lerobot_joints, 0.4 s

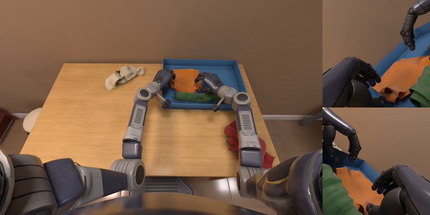R joints 56 20 -49 74 86 -44 -79, 589 -202 919, 51 34 -79, 65 45 61, 28, tips 15 26 124, 21 68 125, 4 68 125, -12 69 122, -27 71 109. L joints -52 26 51 67 49 -29 -74, 614 -53 916, 51 -35 -79, -65 44 -61, 27, tips 15 -26 124, 21 -68 125, 4 -68 125, -13 -69 122, -28 -70 109. Torso joints 677. Base. Head 0 60. Camera 100 -2 1521, 50 0 -87, 0 -100 0
{"right_j1.pos": 55.9, "right_j2.pos": 20.0, "right_j3.pos": -49.4, "right_j4.pos": 73.6, "right_j5.pos": 86.4, "right_j6.pos": -44.2, "right_j7.pos": -78.9, "right_grip.pos": 29, "right_thumb_x.pos": 14.6, "right_thumb_y.pos": 25.5, "right_thumb_z.pos": 124.5, "right_index_x.pos": 20.8, "right_index_y.pos": 68.1, "right_index_z.pos": 125.2, "right_middle_x.pos": 4.1, "right_middle_y.pos": 68.1, "right_middle_z.pos": 125.5, "right_ring_x.pos": -12.5, "right_ring_y.pos": 68.8, "right_ring_z.pos": 121.7, "right_little_x.pos": -27.3, "right_little_y.pos": 70.7, "right_little_z.pos": 109.4, "left_j1.pos": -51.7, "left_j2.pos": 25.9, "left_j3.pos": 50.7, "left_j4.pos": 66.8, "left_j5.pos": 49.4, "left_j6.pos": -29.1, "left_j7.pos": -74.3, "left_grip.pos": 29, "left_thumb_x.pos": 14.7, "left_thumb_y.pos": -25.7, "left_thumb_z.pos": 124.4, "left_index_x.pos": 21.1, "left_index_y.pos": -68.0, "left_index_z.pos": 125.2, "left_middle_x.pos": 4.3, "left_middle_y.pos": -68.2, "left_middle_z.pos": 125.4, "left_ring_x.pos": -12.6, "left_ring_y.pos": -68.6, "left_ring_z.pos": 121.8, "left_little_x.pos": -27.8, "left_little_y.pos": -70.5, "left_little_z.pos": 109.2, "t1.pos": 676.9, "forward.pos": 0.0, "left.pos": 0.0, "turn_left.pos": 0.0, "pan.pos": 0.0, "tilt.pos": 59.9}

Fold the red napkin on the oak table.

{"right_j1.pos": 61.0, "right_j2.pos": 18.7, "right_j3.pos": -49.1, "right_j4.pos": 80.6, "right_j5.pos": 81.3, "right_j6.pos": -49.9, "right_j7.pos": -73.0, "right_grip.pos": 30, "right_thumb_x.pos": 14.6, "right_thumb_y.pos": 24.6, "right_thumb_z.pos": 124.5, "right_index_x.pos": 20.8, "right_index_y.pos": 68.3, "right_index_z.pos": 125.2, "right_middle_x.pos": 4.1, "right_middle_y.pos": 68.5, "right_middle_z.pos": 125.5, "right_ring_x.pos": -12.5, "right_ring_y.pos": 69.7, "right_ring_z.pos": 121.7, "right_little_x.pos": -27.3, "right_little_y.pos": 71.5, "right_little_z.pos": 109.4, "left_j1.pos": -55.6, "left_j2.pos": 22.3, "left_j3.pos": 52.4, "left_j4.pos": 76.7, "left_j5.pos": 42.6, "left_j6.pos": -32.7, "left_j7.pos": -63.7, "left_grip.pos": 32, "left_thumb_x.pos": 14.7, "left_thumb_y.pos": -24.2, "left_thumb_z.pos": 124.4, "left_index_x.pos": 21.1, "left_index_y.pos": -69.1, "left_index_z.pos": 125.2, "left_middle_x.pos": 4.4, "left_middle_y.pos": -69.3, "left_middle_z.pos": 125.5, "left_ring_x.pos": -12.6, "left_ring_y.pos": -70.0, "left_ring_z.pos": 121.8, "left_little_x.pos": -27.8, "left_little_y.pos": -72.7, "left_little_z.pos": 109.2, "t1.pos": 676.9, "forward.pos": 0.1, "left.pos": 0.0, "turn_left.pos": 0.0, "pan.pos": 0.0, "tilt.pos": 59.9}
